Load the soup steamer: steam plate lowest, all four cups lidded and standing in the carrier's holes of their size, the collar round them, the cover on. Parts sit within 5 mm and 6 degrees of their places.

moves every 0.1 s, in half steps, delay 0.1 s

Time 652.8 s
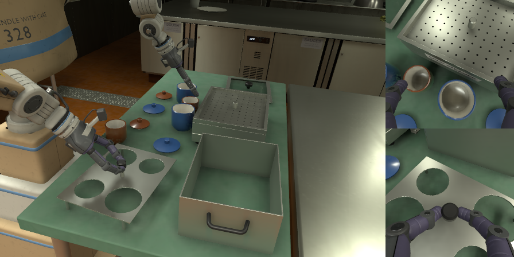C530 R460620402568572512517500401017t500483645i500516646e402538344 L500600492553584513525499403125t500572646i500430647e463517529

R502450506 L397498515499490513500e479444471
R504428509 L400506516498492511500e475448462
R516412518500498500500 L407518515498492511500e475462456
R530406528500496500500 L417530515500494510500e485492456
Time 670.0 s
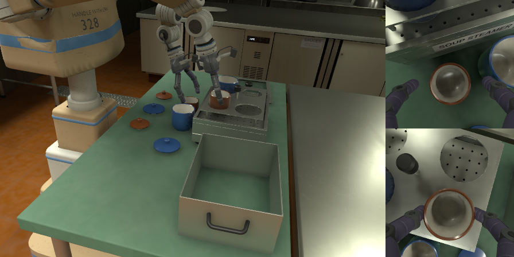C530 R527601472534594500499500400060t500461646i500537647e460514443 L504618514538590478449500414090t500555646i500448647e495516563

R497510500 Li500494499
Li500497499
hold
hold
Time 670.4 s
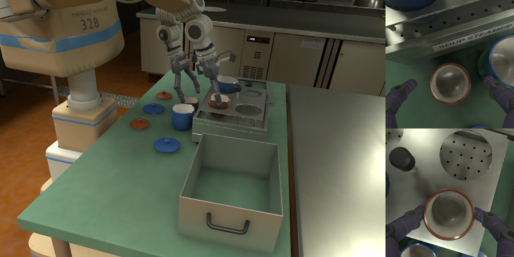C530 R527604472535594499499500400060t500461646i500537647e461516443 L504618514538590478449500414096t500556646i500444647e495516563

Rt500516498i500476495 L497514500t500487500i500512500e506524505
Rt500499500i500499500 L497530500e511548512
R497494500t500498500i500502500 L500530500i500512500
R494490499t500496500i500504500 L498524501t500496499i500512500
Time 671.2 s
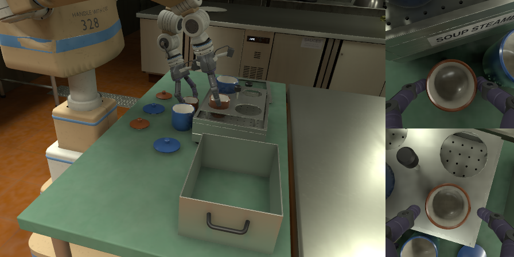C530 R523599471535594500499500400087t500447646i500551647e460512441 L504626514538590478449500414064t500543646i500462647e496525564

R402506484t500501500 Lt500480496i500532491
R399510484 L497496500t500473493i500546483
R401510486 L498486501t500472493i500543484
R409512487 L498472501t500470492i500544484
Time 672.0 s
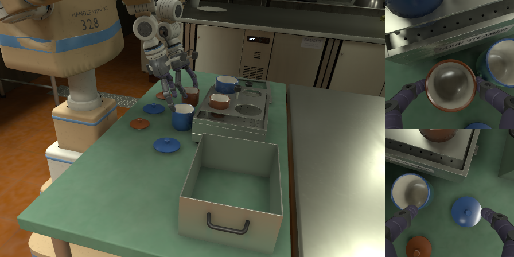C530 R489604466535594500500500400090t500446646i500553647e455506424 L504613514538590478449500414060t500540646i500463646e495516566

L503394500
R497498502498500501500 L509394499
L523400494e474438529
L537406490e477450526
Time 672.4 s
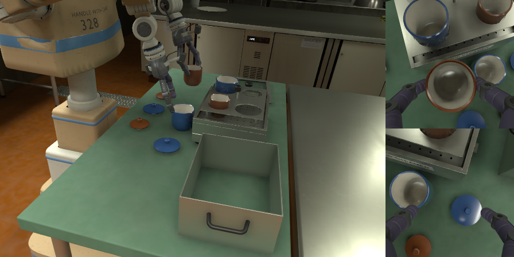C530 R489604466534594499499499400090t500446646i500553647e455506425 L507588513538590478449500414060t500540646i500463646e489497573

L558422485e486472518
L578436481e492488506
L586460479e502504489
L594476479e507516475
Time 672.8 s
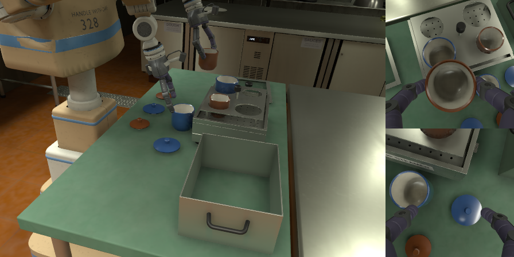C530 R489604466534594499499499400090t500446646i500553647e456507425 L520575510537590478449500414060t500540646i500463646e487493576

L598490478e510526463
L597504477e512534452
L595516478
L591530479
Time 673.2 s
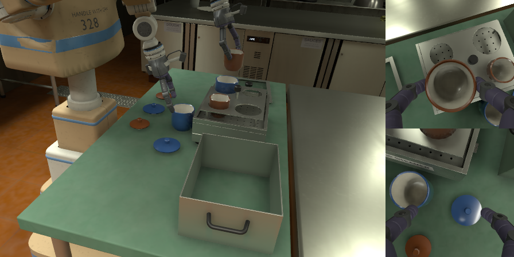C530 R489604466534594499499499400090t500446646i500553647e455506425 L542575505537590478449500414060t500540646i500464646e488497568

L578548481
L559562487
L533562494
L513556498
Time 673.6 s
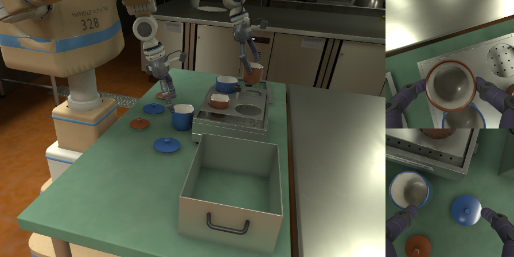C530 R489604466534594499499499400090t500446646i500553647e456506425 L558586501537590478449500414060t500540646i500463646e490510555

L501532502
hold
L496498501
hold
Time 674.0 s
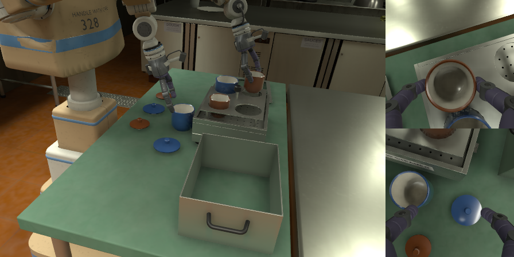C530 R489604466534594499499499400090t500446646i500553647e455506425 L559592501538590478449500414060t500540646i500463646e491516553

hold
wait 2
L494498505
hold
L495496504
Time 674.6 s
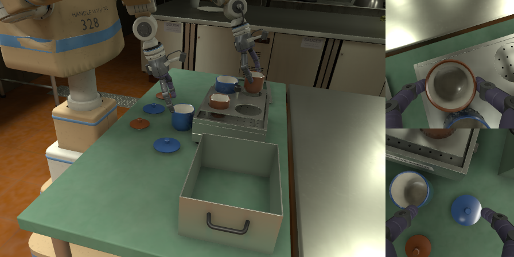C530 R489604466534594499499499400090t500446646i500553647e455506425 L559592501538590478449500414060t500540646i500463646e491516553

hold
hold
L498508504
L498520504
L497526502
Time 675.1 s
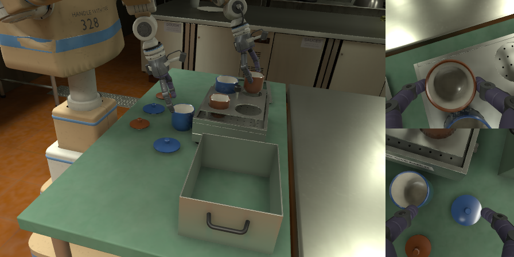C530 R489604466534594499499499400090t500446646i500553647e455506425 L559594501538590478450500414060t500540646i500463646e492517553

L497524502498500501500
L497524502
L497524502
L496522501
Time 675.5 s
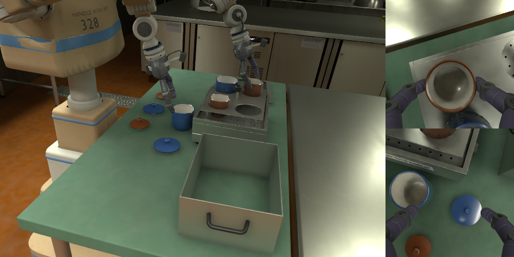C530 R489604466534594499499499400090t500446646i500553647e455506425 L559600501537590478450499414060t500540646i500463646e492521553

L494520502
hold
L497500502
hold
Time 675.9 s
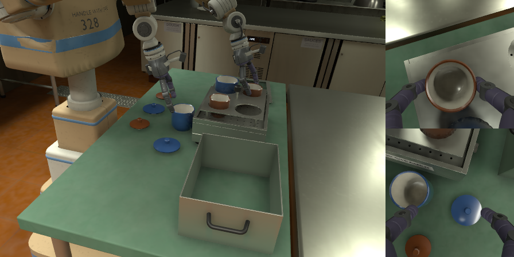C530 R489604466534594499499499400090t500446646i500553647e455506425 L559604501537590477449499414060t500540646i500463646e492523553

hold
R506506518t500494500i500507500 Lt500477495i500534490
R512514533500498497500t500489500i500511500 L495496504t500492499i500512498
R510514535501488492500 L495494504t500501500i500499500
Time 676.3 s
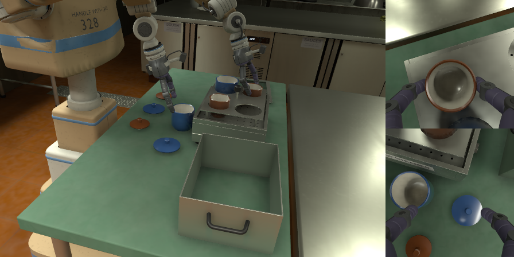C530 R490605468534594499499499400093t500445646i500554647e456507426 L559604501537590478450499414060t500540646i500463646e492524552

R507512530502478486500 L497490502t500503500i500497500
R504512526503472483500 L497470502t500504500i500495500
R505510521503470483500 L493448507t500514500i500484500
R504508519503472483500 L486438532500498500500t500512500
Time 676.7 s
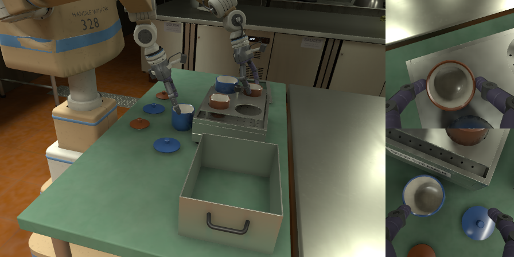C530 R492608475542591506514500401111t500436646i500564647e458511429 L560601501537590477449499414067t500544646i500460646e492522553

R504508519504472482500 L480438561500496500500t500507500i500490500
R504510522507470483500e497526465 L472460584500494500500i500497500
R505510524508470484500 L468482600501492502500t500499500
R508510524508474487500 L470498596501494502500
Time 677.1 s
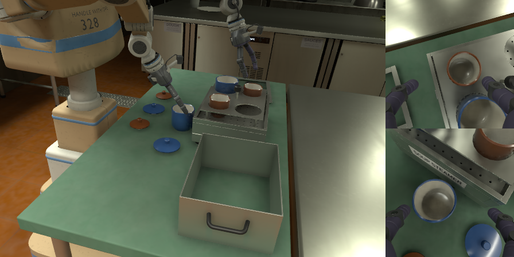C530 R494611480551583521538500407112t500435646i500564647e458517422 L555590516539590479453500412091t500554646i500447647e494508574

R509514526506478488500 L473504589501494502500
R509516526504488492500 L478508568
R508518524 L484508549
R503510515 L490504524
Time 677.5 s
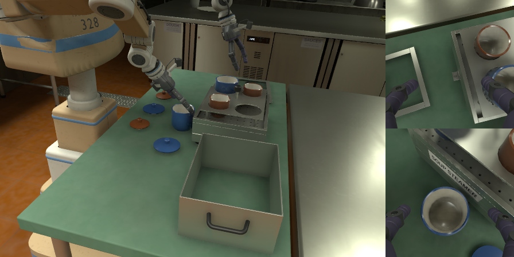C530 R497615486553579530549500413112t500435646i500564647e459524421 L550591533539590480456500410091t500554646i500446647e493507589

hold
hold
hold
hold
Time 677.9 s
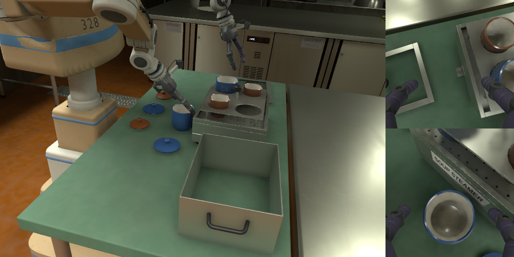C530 R497616487553579530549500413112t500435646i500564647e459525422 L550592535539590481456500410091t500554646i500446647e493507590

hold
hold
L499496498
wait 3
R497514500t500513500i500489499 L471488494t500488500i500512500
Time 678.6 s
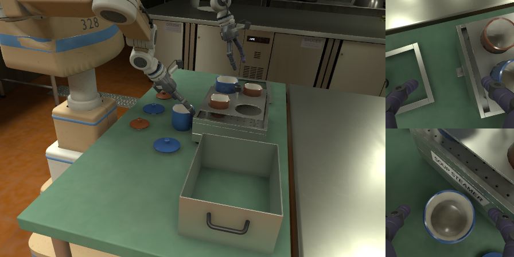C530 R497616487553579530549500413112t500435646i500564647e459525422 L550592535539590481456500410091t500554646i500446647e493507589

R497532500 L445482488
R497532500t500511500i500489500 L421492483501500502500i500512500
R497526500t500505500i500488500 L404512480504502505500t500496500i500512500
R497514500t500503500i500488500 L396522479503504508500t500497500i500512500
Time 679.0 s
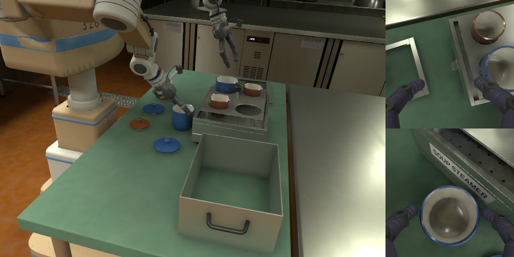C530 R497621487553579530549500413089t500448646i500553646e459529422 L540590533538590481456500410069t500542646i500457647e492504591

Rt500504500i500495500 L395528478503504508500t500496500i500506500
Rt500496500i500499500 L396528479504502509500t500490500i500505500
Rt500507501i500483499 L393528479504502509500t500496500i500505499
Rt500519499i500466494 L395528478504502509500t500488498i500520495
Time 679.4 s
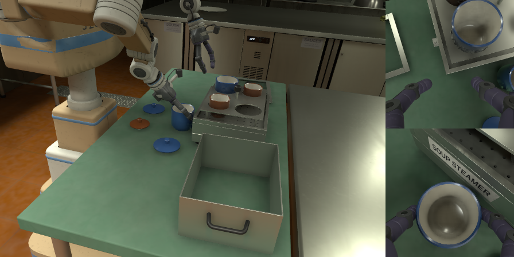C530 R497623487553579530549500413082t500449646i500547647e459531422 L517596528533593482454500411054t500537646i500467647e492504587

R497496500t500529497i500456489 L395530478504504509500t500497499i500505499
R497486500i500459489 L399532480506504508500t500486497i500515496
R498472501t500534494i500455486 L396536479506502508500t500502501i500491502
R500448500 L400544481504502509500i500491502
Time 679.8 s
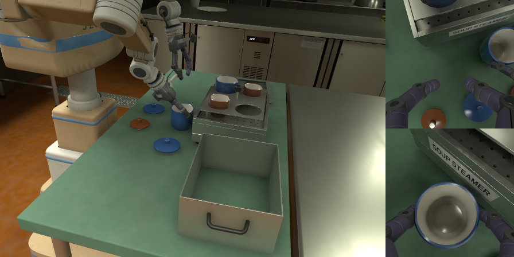C530 R497623487553579530549500413077t500449646i500543646e459530422 L495603524528595485451500413032t500527645i500479644e493505574

R499424498 L404550480503502508500t500506502i500489503e491536413
R500406500 L417558484504502505500e487544413
R506394498 L429566487504502505500e489560427
R518394494 L455562493e495562456
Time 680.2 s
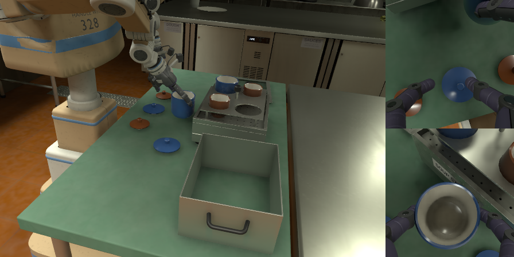C530 R497608487554579530549500413077t500450646i500543646e458518421 L474615520523597488450500413043t500530646i500471646e490513553

R533396488 L476554498e500554480
R550410481 L490530500e502530496
R566420475
R576440469
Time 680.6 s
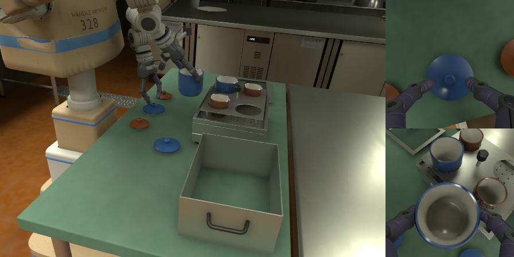C530 R505586484553579530549500413077t500450646i500543646e452504418 L468627519521597488450500414043t500530646i500470647e489524545

R587452464e499494498
R593468462e509506509
R596478462e516516518
R593494462
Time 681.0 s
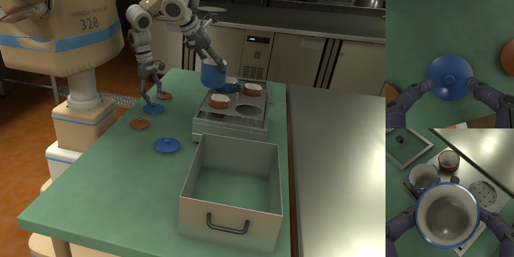C530 R524576476553579530550500413077t500450646i500543646e451502417 L468627519521597488450500414043t500530646i500470647e489524545

R593506462
R581530466
R564552473
R535556484
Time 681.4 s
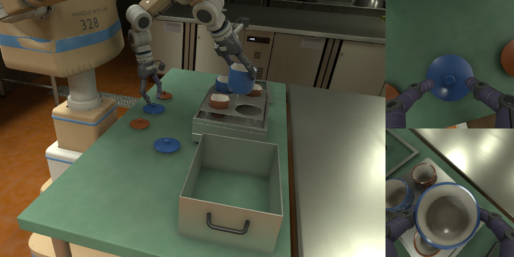C530 R544579468553579531550501413077t500450646i500543646e456510424 L468627519521597488450500414043t500530646i500470647e489524545

R514550492t500532495
R502530499
R497508502
hold
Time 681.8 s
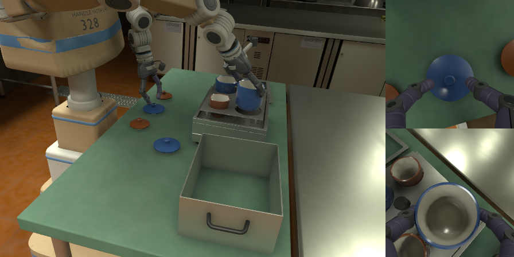C530 R550590465553579530550500413077t500450646i500543646e460518427 L468627519521597488450500414043t500530646i500470647e489524545

hold
hold
hold
hold
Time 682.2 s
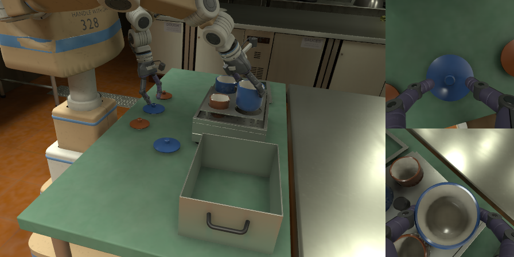C530 R550590465553579530549500413077t500450646i500543646e460519427 L468627519521597488450500414043t500530646i500470647e489524545

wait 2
R498508501
R500518500
R499524498
R497524500
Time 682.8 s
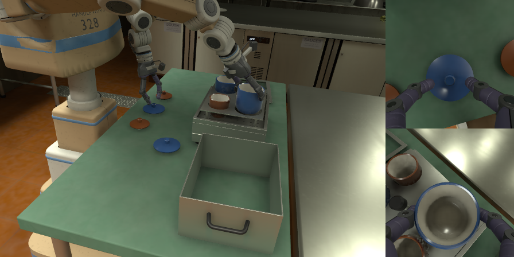C530 R550593465553579530549500413077t500450646i500543646e460520428 L468627519521597488450500414043t500530646i500470647e489524545

R496524501
R496522501
R496520501
R496518501
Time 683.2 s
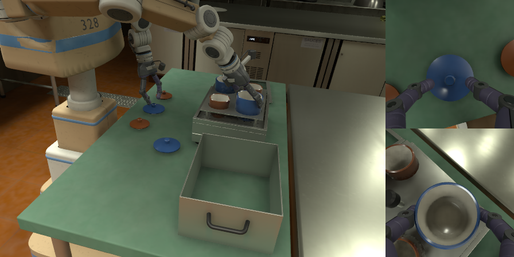C530 R550599465553579530549500413077t500450646i500543646e461524428 L468627519521597488450500414043t500530646i500470647e489524545

R496510501
hold
hold
Rt500516499i500476496 L498510501t500488500i500512500
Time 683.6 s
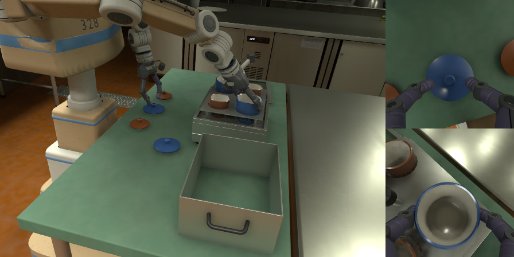C530 R550601465554579530549500413077t500450646i500543646e461526428 L468627519521597488450500414043t500530646i500470647e489524545

R497496500t500501500i500500501 L498522501
R497494500t500498500i500502500 L498524501t500487500i500512500
R497488502t500496500i500504500 L498520501t500497499i500504499
R494470502t500491500i500512500 L497510500t500488496i500517494
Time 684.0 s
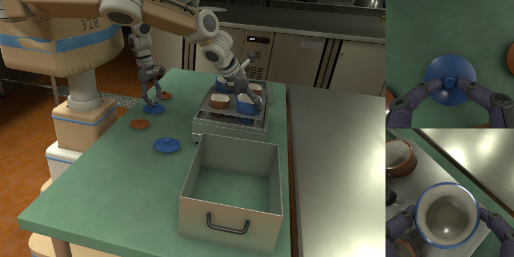C530 R550601465554579530549500413083t500447646i500546647e461526428 L468632519521597488450500414018t500517646i500482647e489529545

R487450502t500487500i500517500 L497502502t500496499i500505499
R458444511498498501500t500493500i500513500 Lt500487495i500518493
R427454518498494504500t500499500i500506499 Lt500480490i500529485
R406472521497492507500 Lt500474486i500536478
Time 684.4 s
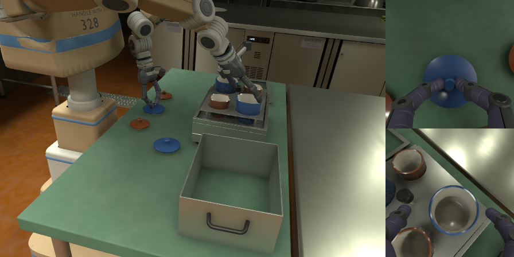C530 R544592467553579530550499414108t500436646i500561647e459519424 L468632519521597488450500414012t500515645i500486646e489529545

R400494523496490508500 L497498502t500476487i500534480
R397506525496490508500 L498488501
R397514525494490509500 L498472501t500479489i500531483
R396516524493488510500 L498446501t500485494i500523490
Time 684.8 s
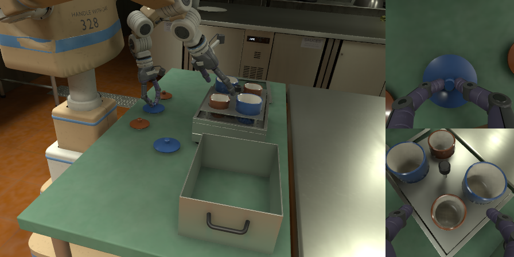C530 R523591471547582531556499417106t500438646i500561646e453510415 L468631519521597488450500414011t500514645i500486645e489529545

R394518525494486512500 L500424500t500490496i500515494
R397520525494486512500 L506406498t500489496i500517493
R397522525493488510500 L516396498t500486494i500520490
R402524524493488510500e502490513 L532400497t500483493i500524489e497412564
